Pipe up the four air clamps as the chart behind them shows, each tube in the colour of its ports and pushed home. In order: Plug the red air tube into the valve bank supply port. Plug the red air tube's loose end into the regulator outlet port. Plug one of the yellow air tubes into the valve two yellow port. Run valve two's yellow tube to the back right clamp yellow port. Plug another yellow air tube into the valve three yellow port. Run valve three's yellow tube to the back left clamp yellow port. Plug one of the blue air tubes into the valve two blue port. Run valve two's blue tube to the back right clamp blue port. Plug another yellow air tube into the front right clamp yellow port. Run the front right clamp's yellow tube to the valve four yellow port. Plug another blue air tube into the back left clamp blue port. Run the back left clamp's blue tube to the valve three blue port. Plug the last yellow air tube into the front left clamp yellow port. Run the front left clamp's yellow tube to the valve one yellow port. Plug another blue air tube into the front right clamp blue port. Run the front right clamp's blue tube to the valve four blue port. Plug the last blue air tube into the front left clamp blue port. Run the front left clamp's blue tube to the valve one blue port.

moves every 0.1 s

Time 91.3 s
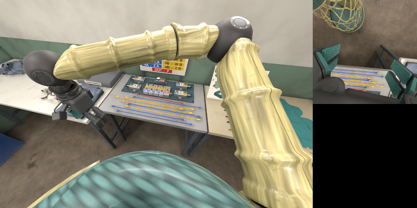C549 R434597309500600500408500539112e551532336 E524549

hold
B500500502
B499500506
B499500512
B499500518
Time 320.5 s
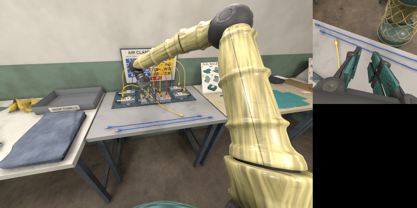C535 R494595397545580460413530461027e557502354 E482534

R548513509484489497500e515514510
R548513509485489497500e499501501
R546512508485489498500e486493495
R546511508485489498500e479491494
R547512509485488498500e475493496
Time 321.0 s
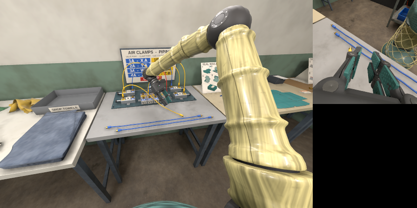C535 R520602402557565450425517436027e557502354 E482534

R546513509485488498500e475497498
R543517507486489498500e476503502
R538522504487490498500e482508506
R528528500489491498500
R518530497492493498500
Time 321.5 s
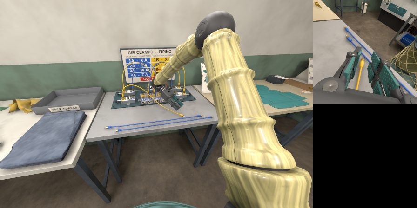C535 R539614404569551448439502421027e548505356 E482534

R509520497496496499500
hold
R500499499500500500500
hold
R501502499500500500494
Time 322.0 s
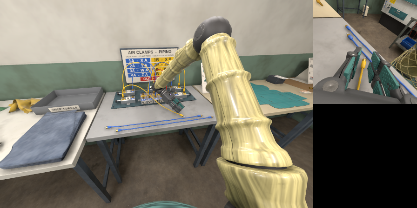C535 R541617404570549448440500420027e547508358 E482534

R505508493500501500500
R508514487500502499500
R507515489
R504512494
R502505498
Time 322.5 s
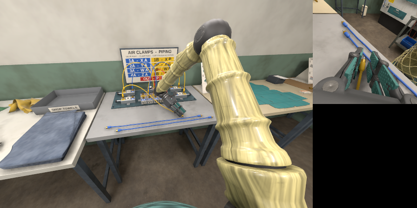C535 R544624400570548447439500421021e548509359 E482534

hold
hold
R500501500500500500479
hold
hold
hold
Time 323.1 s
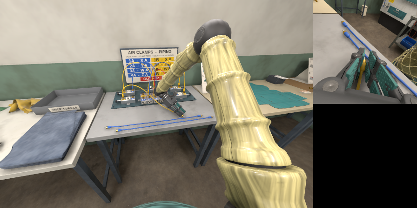C535 R544624400569548447439500421013e548509360 E482534

hold
hold
R500493500501501501500
R500481499502501503500e513486490
R500473499505501507500e522477483
R500473498509503511500e530472478
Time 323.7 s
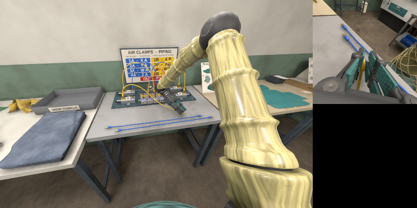C535 R544617400566554448438500421012e553504355 E482534

R500476499512504513500e536472475
R500480499513504514500e539476474
R500482499512503514500e540479473
R500482498512503514500
R499482498513504514500
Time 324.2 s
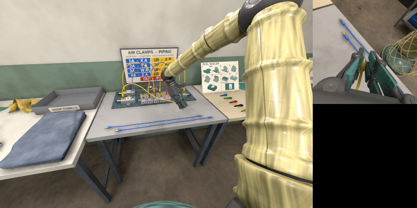C535 R544606399546579459433500426012e574491341 E482534

R499482498513504514500
R500483498513504513500
R499483499513503513500
R499483499514503513500e541494469
R499484498514504513500e542496469
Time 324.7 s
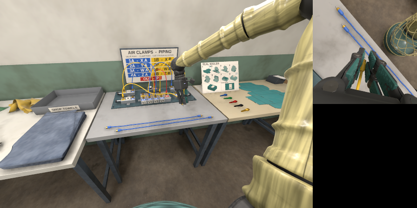C535 R544596398521596479428501430012e596484325 E482534

R499484498514504513500e539498469
R499484499514503512500e537499469
R497485499514503512500
R495485499514504512500
R489488502514505512500
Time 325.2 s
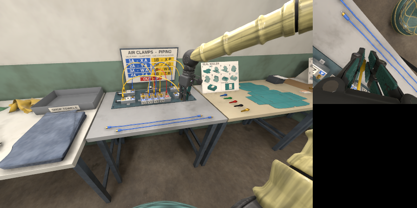C535 R543588398497600505423500436012e615484309 E482534

R479492508514505511500
R467497515514506510500
R456501519514508509500e475488505
R450503522513509508500
R449504523512508507500
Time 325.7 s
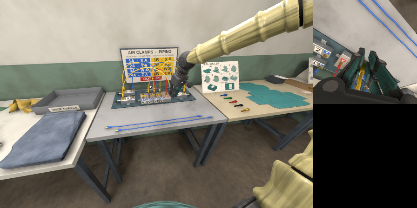C535 R524587406481593531415500447012e606478308 E482534

R450504522510508506500
R449504522507508504500
R448503523504508502500
R449502524503508501500e434494518
R450503526502508500500
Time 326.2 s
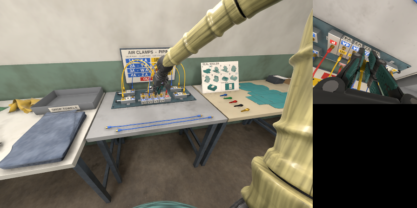C535 R497589418481588544408500460012e572471315 E482534

R453504528501507500500
R458507534500505500500
R467509542500503500500
R476511547
R481512547e485529537
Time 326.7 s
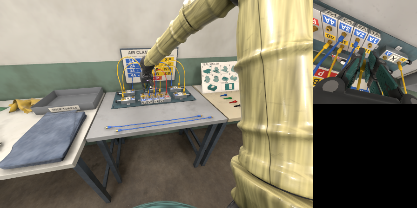C535 R476593437485588545405500468012e549480331 E482534

R485512544e488529534
R487511541e489527530
R490508529501501500500e491520521
R496504513e495509509
R499500502e498502501
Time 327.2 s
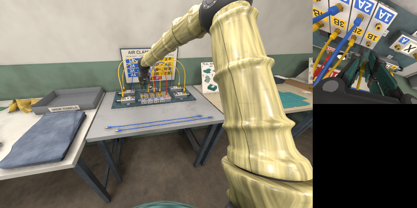C535 R470597455485588546405500469012e545491344 E482534

Re499499500
hold
R500502500
R499512497499499501500
R498523495499499502500
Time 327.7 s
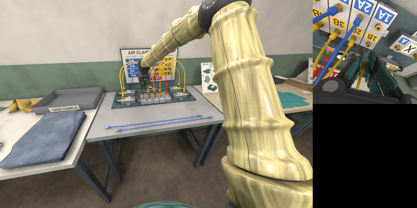C534 R470599454484588545405499468012e544492345 E482534

R498526496
R498520497
R499514497
R500510499
R500507500
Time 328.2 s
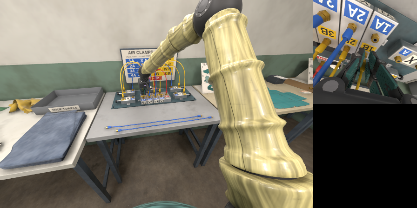C535 R469610453483588545405498468012e541494347 E482534

R500504500
hold
hold
R500507501
R499512501499500500500
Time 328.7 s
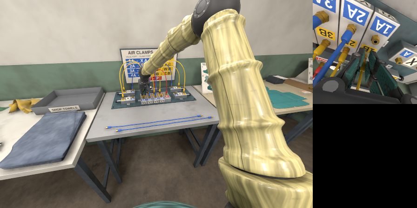C534 R469611453483588545405498468012e540495347 E482534

R499513502
R499514502
R500513501
R501510499
R500510499
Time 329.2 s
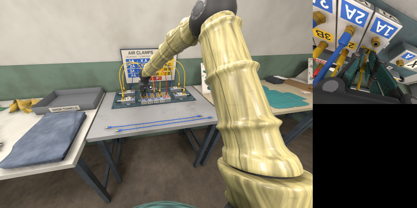C534 R469613454482587546405498468012e539495348 E482534

R500509500
R500503500
R500497499
R500496499
hold
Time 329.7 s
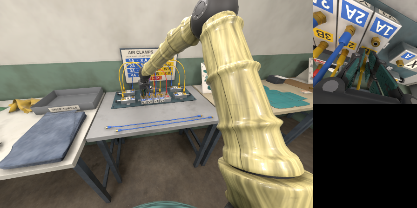C535 R469612453483588544405498468012e540495347 E482534

hold
R500499499
hold
hold
hold
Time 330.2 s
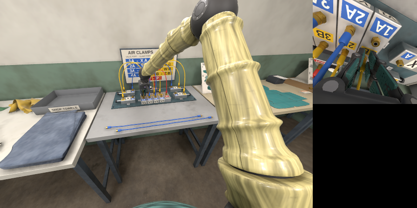C535 R469613453483588544405498468012e540496348 E482534

R500499500
hold
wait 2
R500500500500500500514
hold
hold
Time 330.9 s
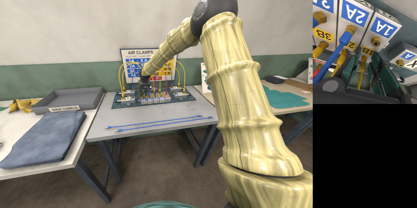C535 R469613453483588544405498468027e540496348 E482534

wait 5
R499499499
hold
hold
hold
R503486490
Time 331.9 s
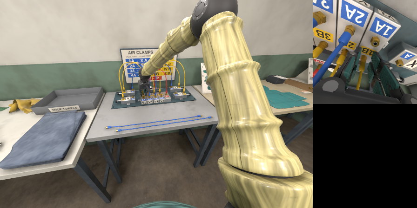C535 R469613453483588544405498468027e540496348 E482534

R507472479
R511464469500499499500
R514467463498497497500
R515476461495494493500e524478476
R517482460493491489500e523485481
